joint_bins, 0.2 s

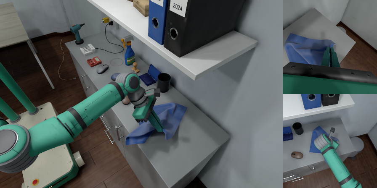R joints -20 80 -89 84 -131 80 72, 521 644 122, 45 28 -85, 56 -83 2, 4. Camera 794 355 779, -55 38 -74, 57 82 0

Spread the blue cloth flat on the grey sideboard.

130 130 127 112 126 108 103 12
